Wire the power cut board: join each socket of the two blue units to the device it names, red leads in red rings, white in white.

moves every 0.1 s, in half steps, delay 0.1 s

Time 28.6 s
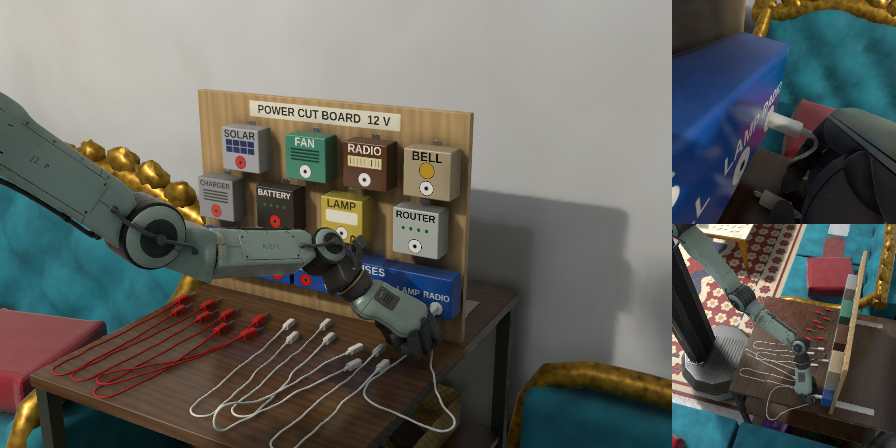C518 R533673590526591531581497442003t523541629i524572631m508553590r486548580e427595537

R498514501502508499500i500500499
R499512503
hold
R500502500i499501500
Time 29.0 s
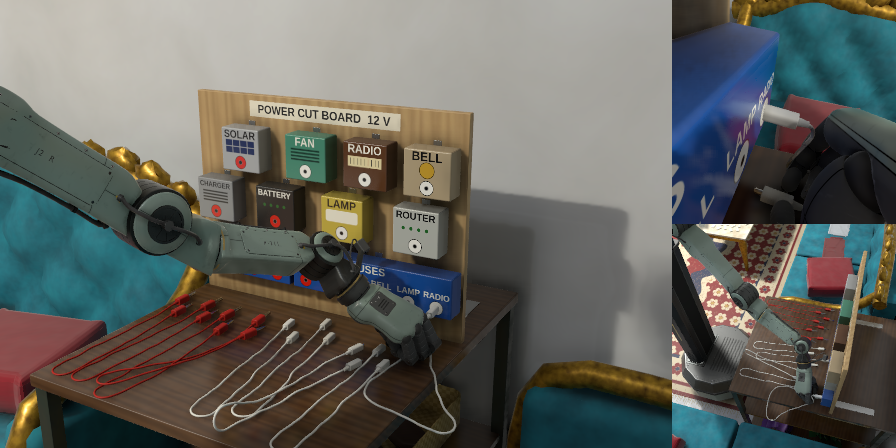C518 R533676590529591531578497437002t523541629i524572630m508553590r486548580e429592539

hold
hold
hold
hold
Rt500503500i500497501
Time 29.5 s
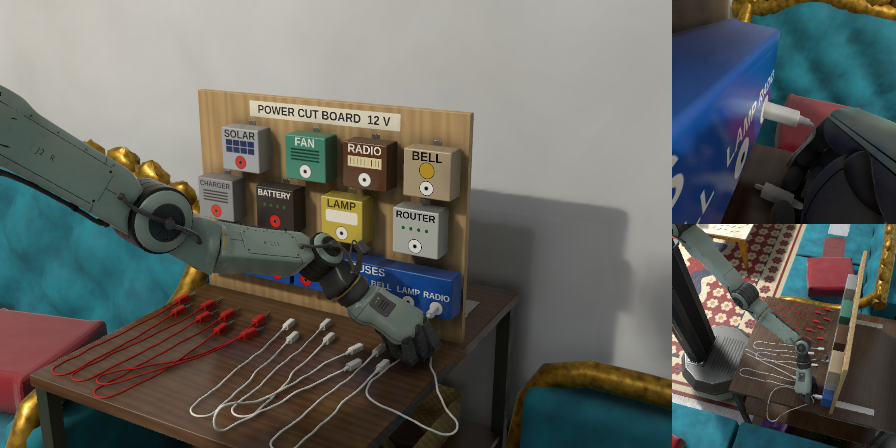C518 R533676590529591531578497437003t523541629i524573630m508553590r486548580e429592539

Rt500505500i501496501
Ri501495500
Rt500503498i501496498
Rt501512493i502488493m500500497r500500497
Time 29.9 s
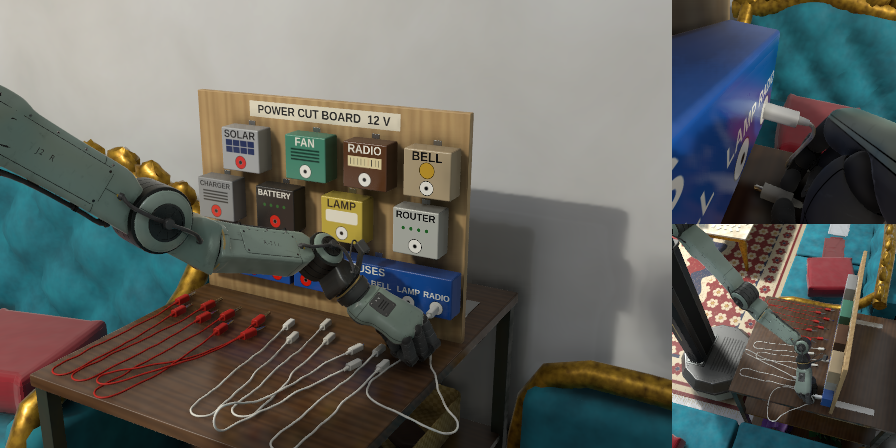C518 R533676590529591531578497437000t522543629i525570631m508553590r486548580e429592539

Rt503519488i504481488m500499496r500500496
Rt503521487i504480487
Rt503521488m500500496r500500496
Rt503519489i504481489m500500496
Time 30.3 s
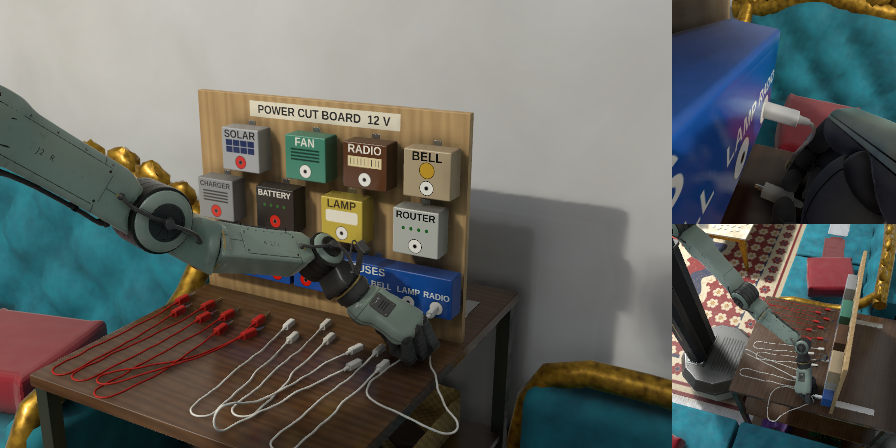C518 R533676590529591531578497437000t523544629i524570630m508552585r487549575e429592539

Rt502515492i503485492m500500496r500500497
Rt501511494i502489494m500500496r500501497
R498496496t501510495i502490495m500500496r500501497
R496486491m500500496r500501497
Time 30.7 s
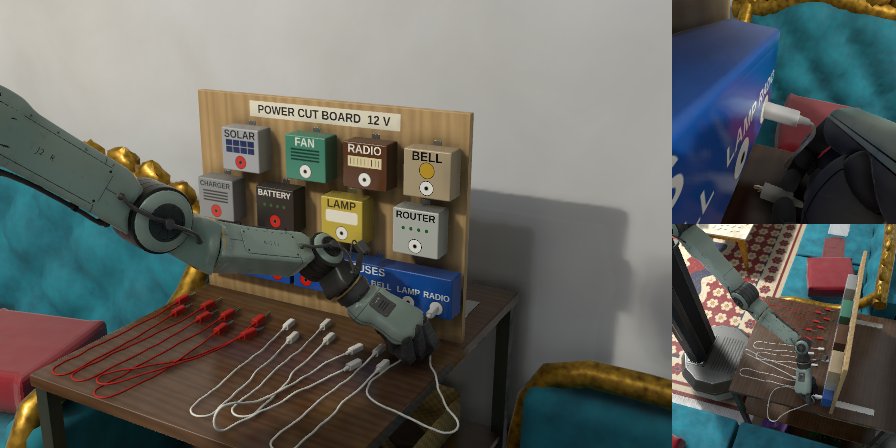C518 R533675589529591531578497437000t523544629i525569631m508552580r486549571e428593538

R490478483m500500497r500501497
R485474476
R481470474t501512494i501488494m500501498r500501498
R477458475t502514492i502486492m500502499r500502499
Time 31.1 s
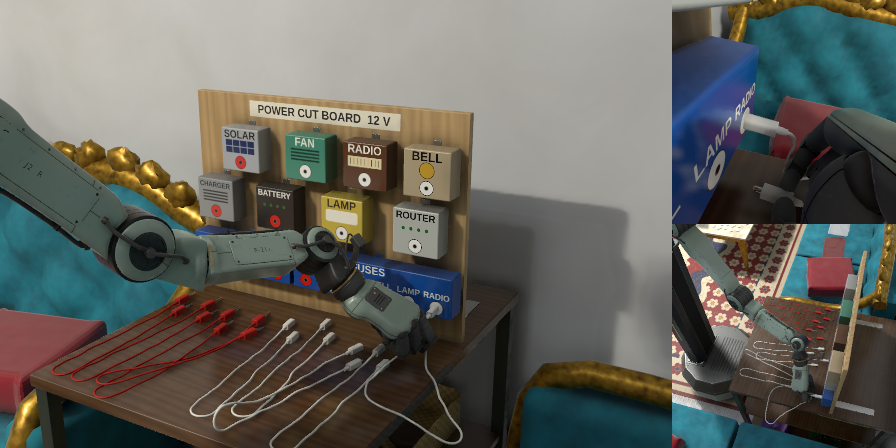C518 R530670585529591531578497437000t522544629i525569631m508553577r486551568e421603531

R475444481500498500500t502517490i503483490r500501499
R472428493500496500500t503519489i504481489
R470416507500496500500t503521487i504480487
R467412515500496500500
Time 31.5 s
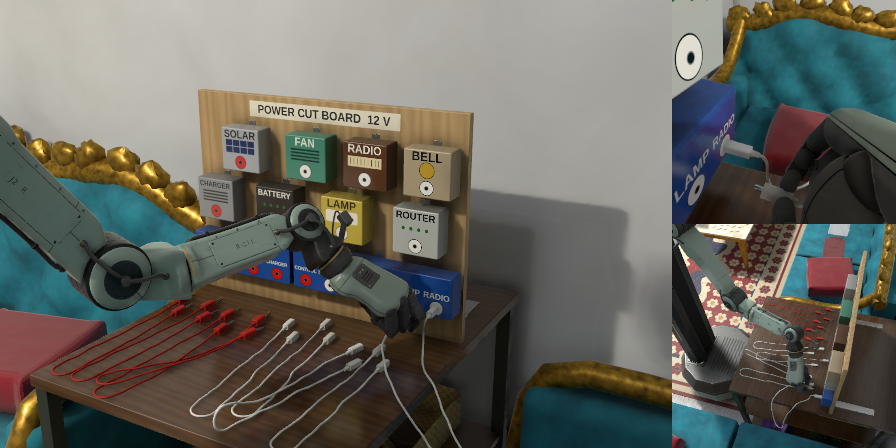C518 R523654583528591532579497439000t522544629i524569631m508554576r486552567e414610526

R466412518500494500500
R466412518498494501500
R466410518498494501500
R466410518500494500500
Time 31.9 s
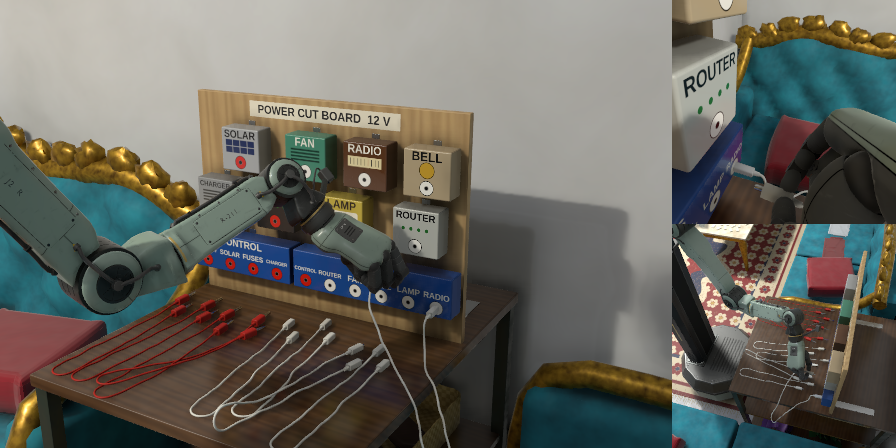C518 R516634586527591533582496442000t522544629i524569631m508554576r486552567e411610528

R467410515
R466410518501496502500
R466410518501494502500
R468408517500494500500
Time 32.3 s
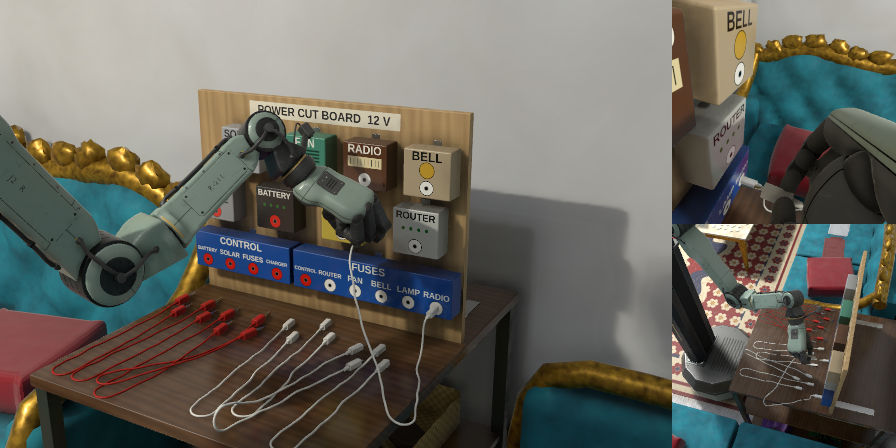C518 R508615590526590534584497445000t522544629i524569631m508554576r486552567e411608532

R466410518498494501500
R471420522498494501500
R475432527500496500500
R489472529500498500500m500500499
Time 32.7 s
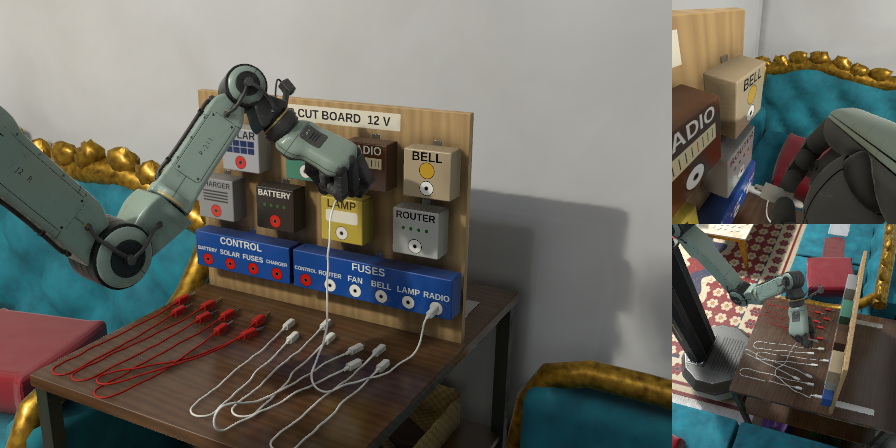C518 R501597594525590535586496449000t523544629i524569631m508554576r486552567e413603538

R506516526t502517491i503484491r500501499
R510526517t501512493i502488493m500500498
R505512506t501511494i501489494m500500499
Rt501512494i498488493
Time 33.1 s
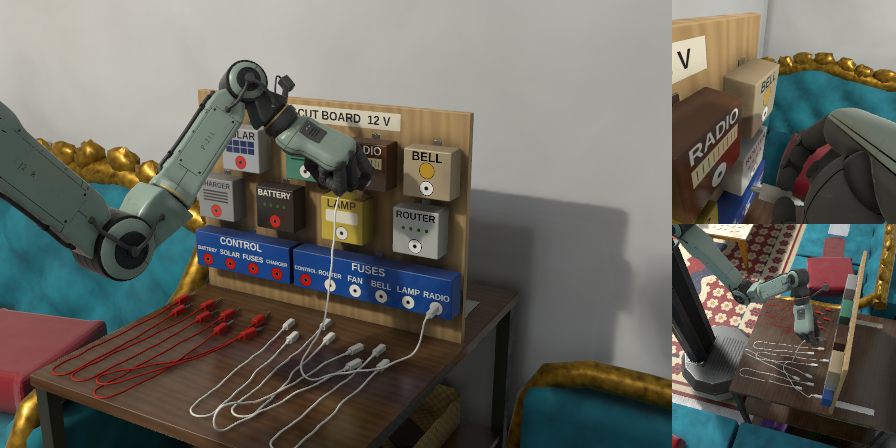C518 R502600598524591535586497449000t522544629i525569631m508554574r486553566e413603540

Ri502488493m500500501r500499501
hold
hold
hold
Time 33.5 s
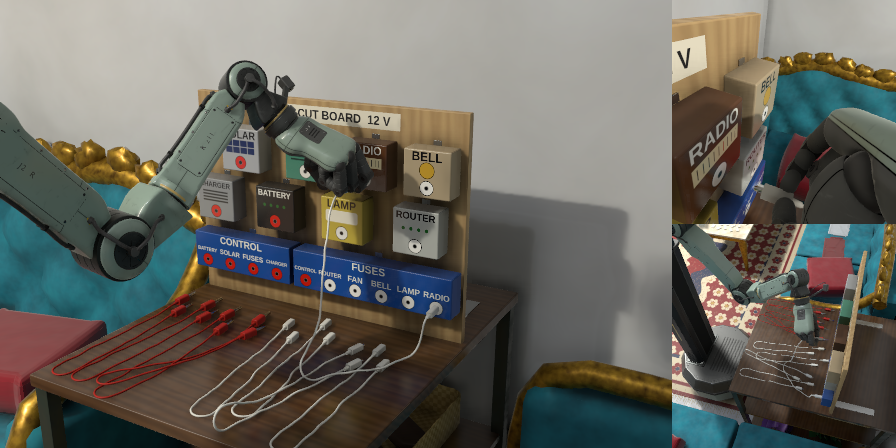C518 R502600598524590535586496449000t522544629i524569631m508554575r486552567e413603539

R509500514
R516500530
R518500534
R517500527
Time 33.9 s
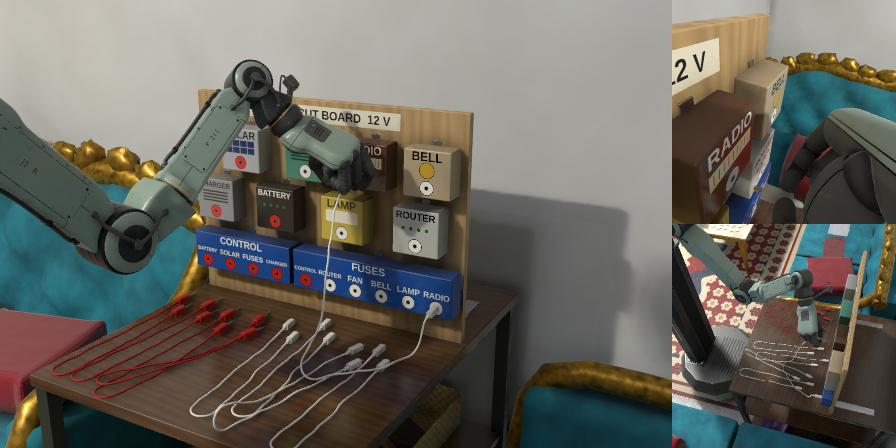C518 R505600603524591535586497449000t522544629i524569631m508554575r486552567e415600542

R511500519t502513492i502487492
R507498510
R505498506
R504498509
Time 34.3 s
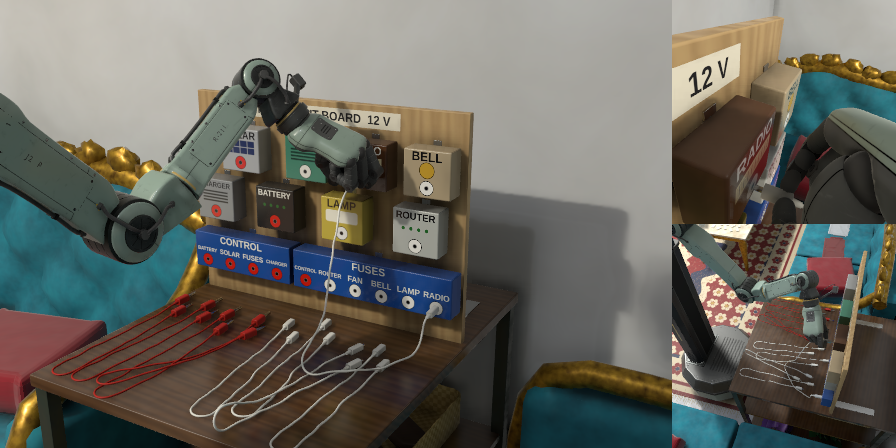C518 R507600606524591535586497449000t522544629i524569631m508554575r486552567e416598544

R504498509
R505498511502500499500t503515492i503486492
Rt503517491i503484491
Rt504519490i504482489
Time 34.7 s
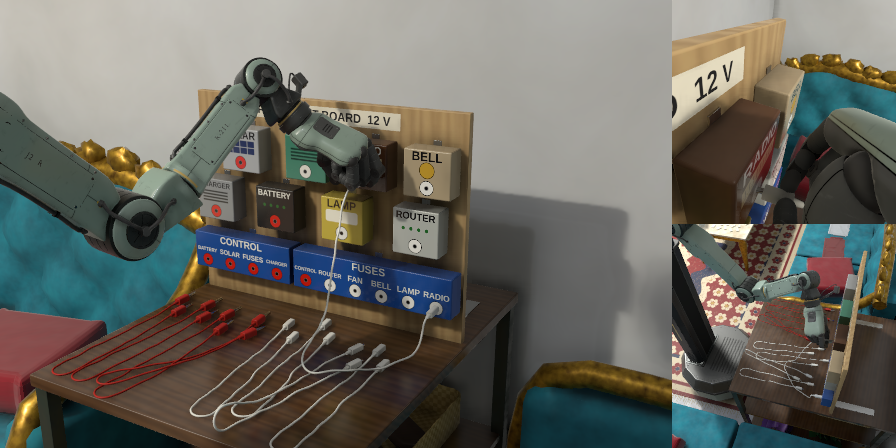C518 R508600607525590535586497448000t521544628i526569631m508554575r486552567e417597545

Rt504520488i502480487
Rt505520488i500479486
hold
Ri504479486
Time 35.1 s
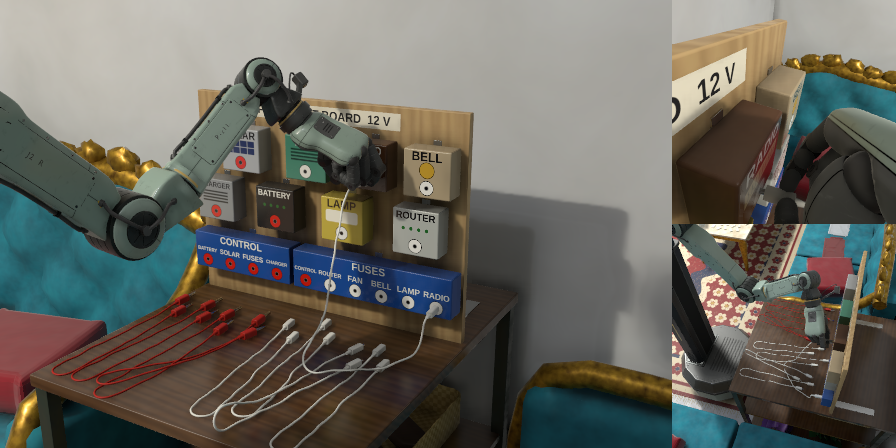C518 R508600608525590535586497449000t520545629i524570631m508554575r486552567e417597545

hold
R502500504502500499500t506522486i505478485
R502500504513502494500t506523485i505477484
R500500504525504486500
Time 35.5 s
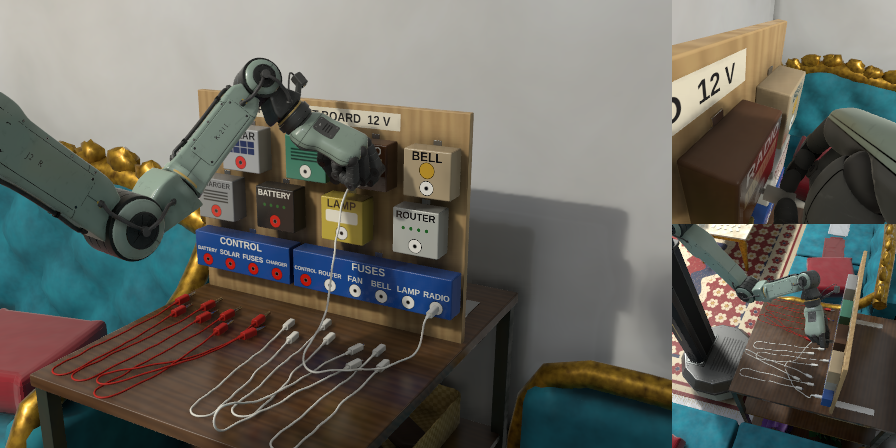C518 R508600608527588539585497448000t520545629i524570631m508554575r486552567e416598544

R501500506529504482500
R499498507526504486500
R501498506515502491500
R502498508
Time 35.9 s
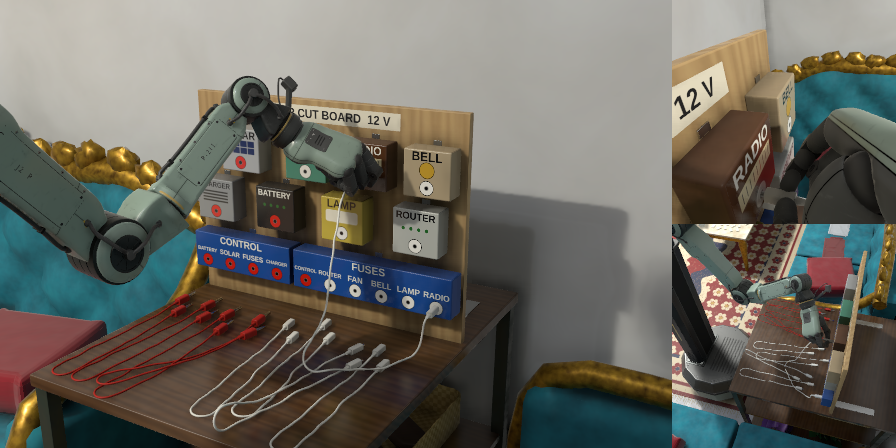C518 R508600608536577552584498445000t521545629i524570631m508554575r486552567e411605538

R506498517502502499500
R511498524502506499500
R514500529502506499500
R515504533500504500500
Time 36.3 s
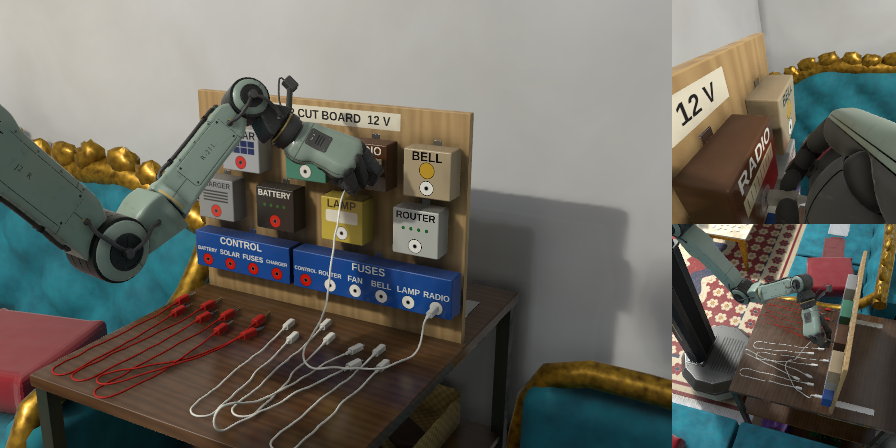C518 R509599610539577551581498442000t519545628i524570631m508554575r486552567e412603540

R514502529500502500500
hold
hold
R505498515
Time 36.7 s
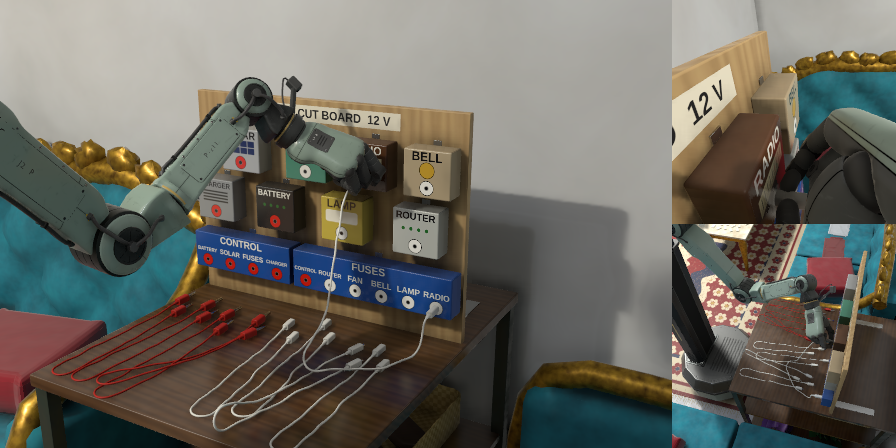C518 R510600612539577551581498441000t519544628i524570631m508554575r486552567e412602542

hold
hold
R502500508500500500500t505516492i503484491
R500500504t501504498i501496498
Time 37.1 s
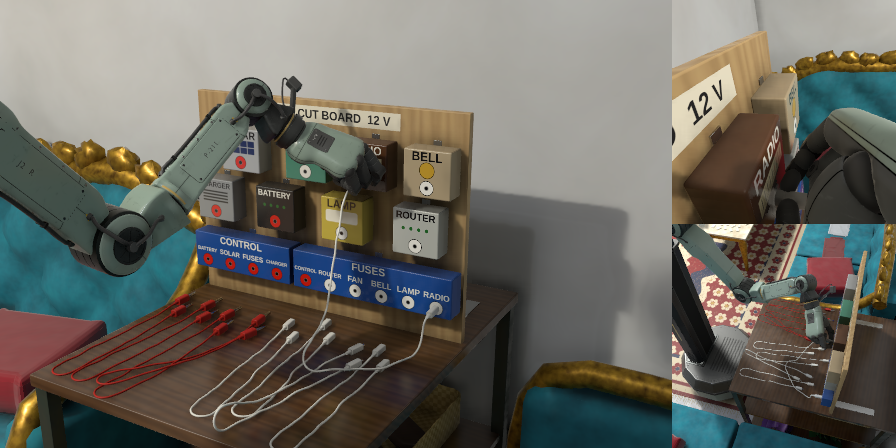C518 R510600612539577551580498441000t519544628i525570631m508554575r486552567e412602542

R499500503t500499500i499500500
R498496501i500501500
R490480489499500503500t500498500i500501500
R482462471i500501500
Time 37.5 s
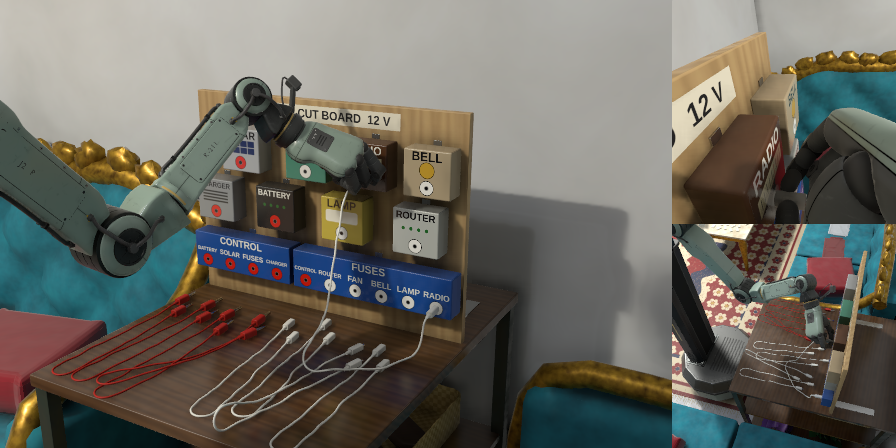C518 R509598611539577551580499441000t519543628i524571632m508554575r486552567e412602542

R475460441t500497500i499503500m500500501r500500501
R475470419498498501500t502497500i500503499m500499506r500498505
R495488408495498503500t503497500m500499507r500497508
R516506402493498503500i500500499m500500507r500497508
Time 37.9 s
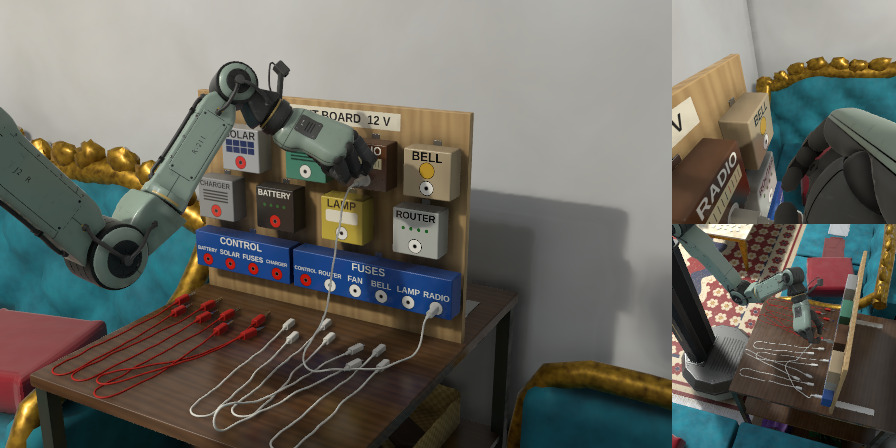C518 R505591595538578550581498441004t520540628i524574631m508553580r487549572e412607535

R524522405492498506500m499500507r500499507
R520534411492498506500m499499506
R512554426491498504500m500500503
R504574443491498504500m500500502r500500501
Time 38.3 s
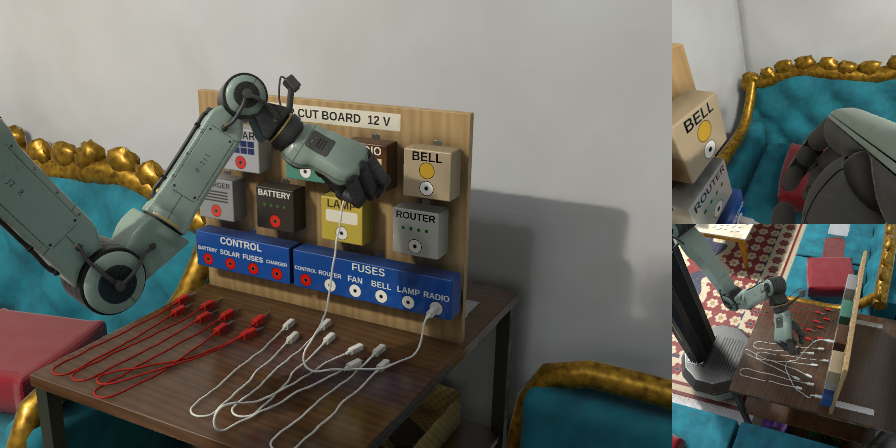C518 R509600575534582546582498443005t521539628i524574630m508553588r487548579e411612524

R499588461491498504500m500500502r500500501
R497594470493498503500
R494596474493498503500
R494596474493498503500
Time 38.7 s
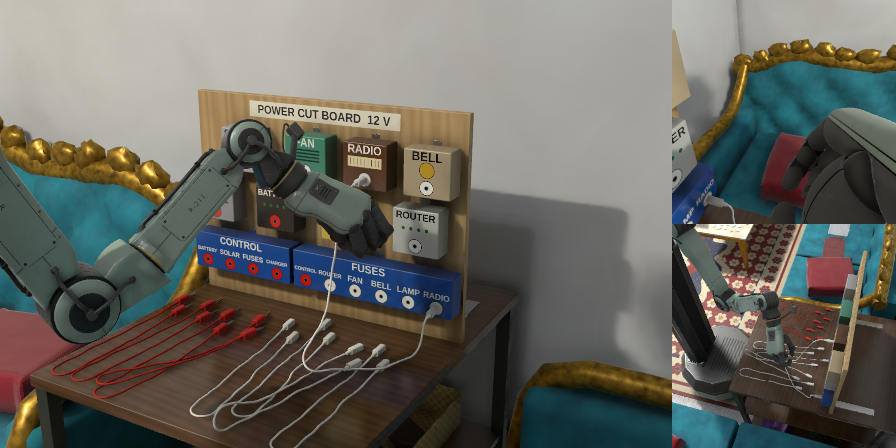C518 R509620567530586541583497445005t521539628i524574630m508552589r487548580e403618515

R494594474494498505500t501500500
R494594474494498505500
R494596474493498503500
R494596474493498503500
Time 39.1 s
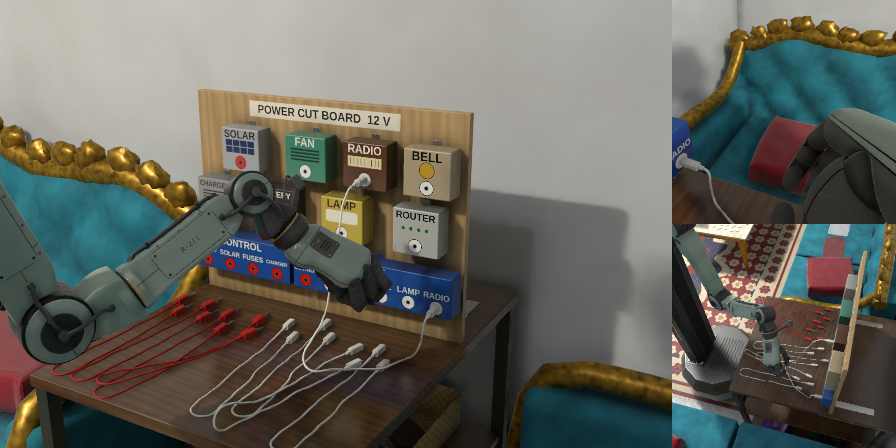C518 R507642561526589537585497447005t522539628i524574630m508552589r487548580e397622509

R498594481493498503500
R506588495493498503500
R525568530491498504500
R538542557491498504500
